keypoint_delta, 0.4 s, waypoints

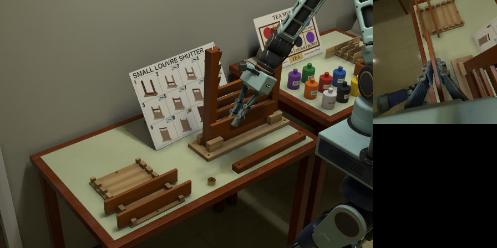R 167 956 1492, -48 83 -28, -57 -5 82, 10. Base. Camera 1169, 0 55 84, 100 -1 0

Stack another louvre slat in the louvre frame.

R500500500494500508505501492 B494470500
